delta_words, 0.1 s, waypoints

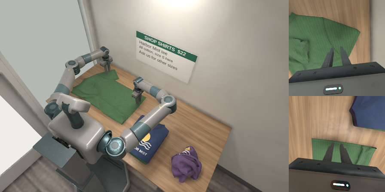R -8 1227 917, 0 100 0, -57 0 -82, 25. L -333 1227 1299, 0 100 0, 65 0 76, 27. Base. Camera 1319, 3 78 63, 100 -4 0

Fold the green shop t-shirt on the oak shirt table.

R right 0 L right 1 near 1 tipaway 0 B507500497
